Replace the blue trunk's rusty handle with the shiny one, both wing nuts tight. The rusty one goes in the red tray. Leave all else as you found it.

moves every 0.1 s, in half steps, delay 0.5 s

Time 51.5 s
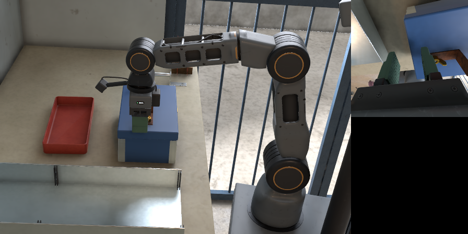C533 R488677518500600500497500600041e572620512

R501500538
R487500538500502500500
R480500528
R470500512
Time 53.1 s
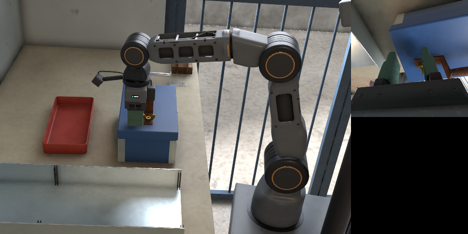C533 R484677524500600500498500600042e567621513

R551498509
R547498513
R541500519
R521500530
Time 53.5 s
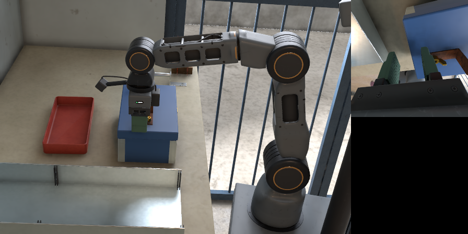C533 R488677518500600500498500600041e572620512

R500500540
R487500538
R481500527500502500500
R472500511
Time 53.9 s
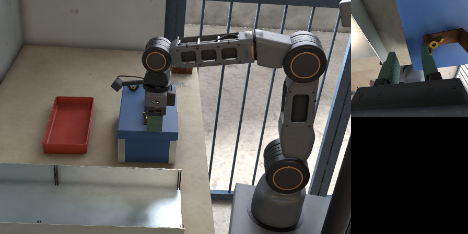C533 R498677519500600500498500600041e581619512

R460500502
R453500495
R449500491
R453500487
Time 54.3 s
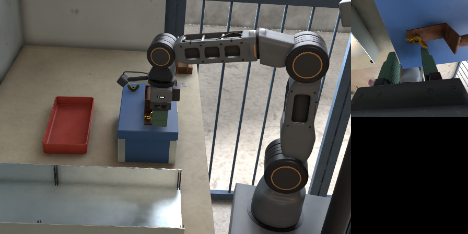C533 R499677526500600500499500600041e582619512

R461500483
R478500471
R498500460
R512500463500502500500
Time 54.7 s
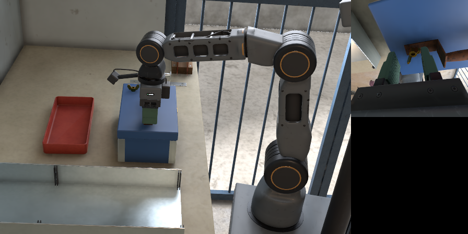C533 R492677528500600500499500600041e574620513

R520500472
R530498488
R538498499
R547498505
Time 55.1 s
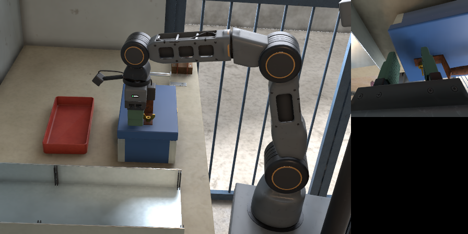C533 R484677524500600500499500600042e567621514

R549500508
R548500512
R541500519
R522498531
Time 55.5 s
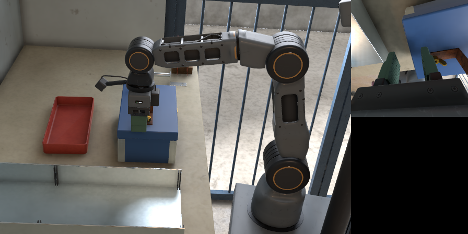C533 R487677518500600500500500600042e572621512

R502498540
R488498537500502500500
R481500527
R470502512
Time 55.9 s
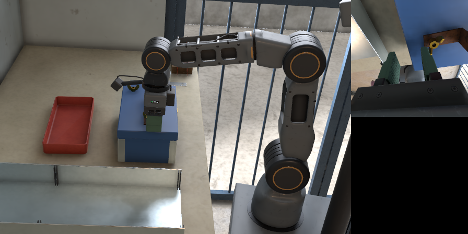C533 R497677519500600500500500600041e581619512

R463502505
R470510507
R486516511
R496512510
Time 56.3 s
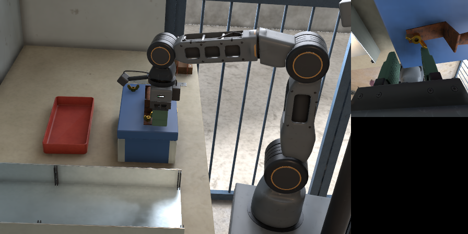C533 R499677526500600499500501600041e582619512

hold
hold
hold
R499500499500514500460
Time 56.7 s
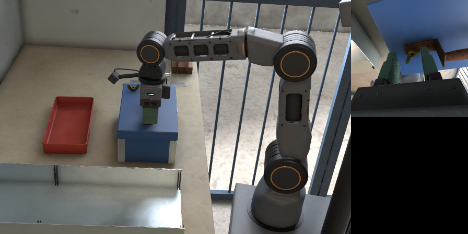C533 R493678528500600499501501600041e575620513

R496500499501526499500
R497500500500520500500
hold
hold
